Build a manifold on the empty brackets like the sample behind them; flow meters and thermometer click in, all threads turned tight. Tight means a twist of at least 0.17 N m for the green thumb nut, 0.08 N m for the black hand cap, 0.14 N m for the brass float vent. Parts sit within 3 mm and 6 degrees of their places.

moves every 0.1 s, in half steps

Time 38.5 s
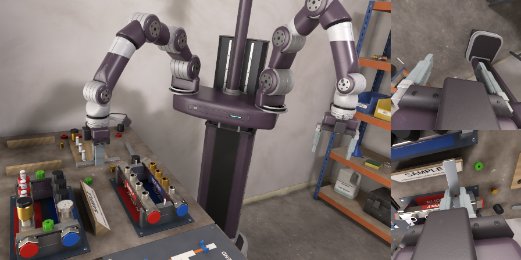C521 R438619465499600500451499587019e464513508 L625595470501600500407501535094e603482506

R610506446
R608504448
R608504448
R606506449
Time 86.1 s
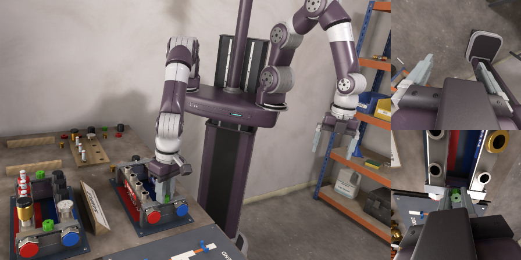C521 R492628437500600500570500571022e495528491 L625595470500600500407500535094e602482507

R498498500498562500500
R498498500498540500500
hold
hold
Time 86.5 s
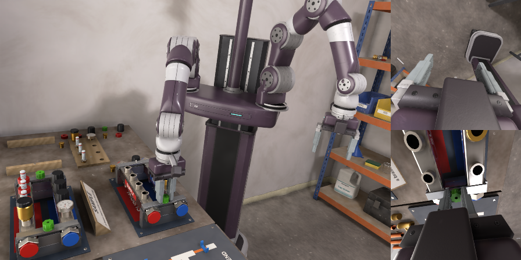C521 R492628437499600500587501549023e495528491 L625595470500600500406500535094e602482507

hold
hold
R498498500500502500510
R498498500500502500509
hold
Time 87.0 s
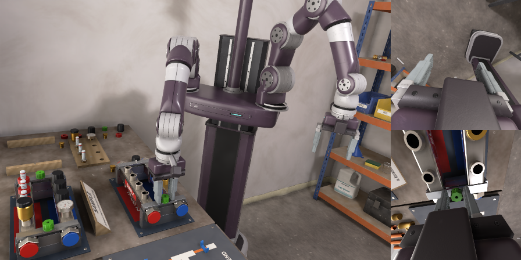C521 R492628437499600500587500549032e495528491 L625595470500600500407500535094e602482507

hold
R498498502498480500500
R498498502500440500500
R500498502500412500500
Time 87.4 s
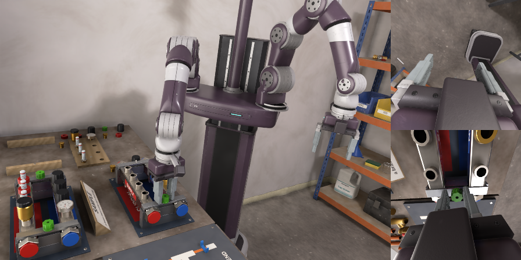C521 R492628437499600500576501565032e495528491 L625595470500600500407500535094e602482507

R500500502500404500500
R498498502500404500500
R498498502500404500500
R498498502500404500500
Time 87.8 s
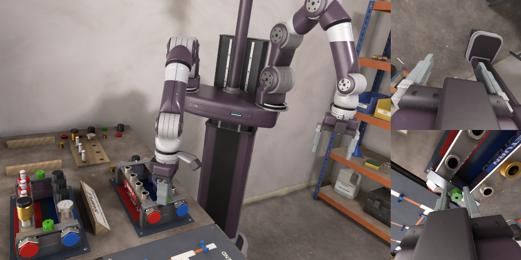C521 R492628437500600500513500599032e495528491 L625595470500600500407500535094e602482507

R500498502500402500500
R500498502500418500500
R500498502500448500500
R498498502500474500485
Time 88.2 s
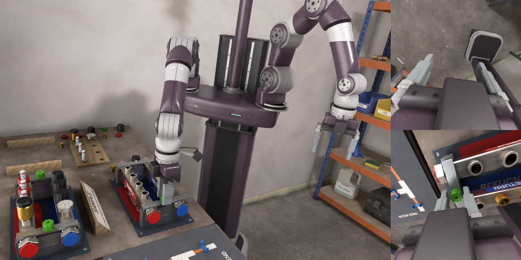C521 R492628436500600500456500590032e495528491 L625595470500600500407500535094e602482507

R498498502500490500500
hold
hold
R498498502500514500500
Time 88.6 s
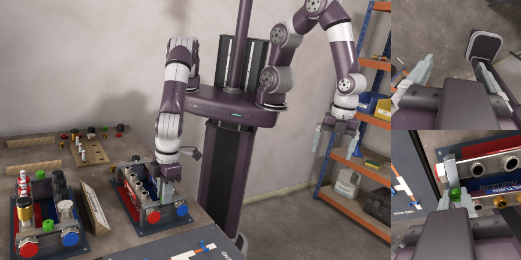C521 R492628436500600500452500588023e495528491 L625595470500600500407500535094e602482507

R498500502500540500492
R500500502498558500500
R500498502498564500500
R500498502500550498500
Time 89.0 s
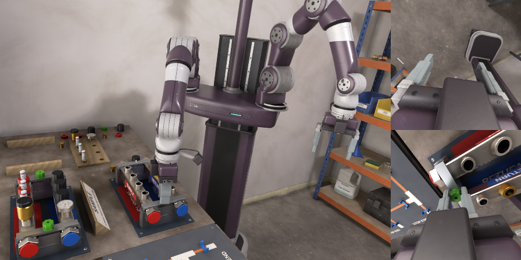C521 R492628437499600500486500599024e495528491 L625595470500600500407500535094e602482507

R500498500500524498500
hold
hold
R500498500498500500511
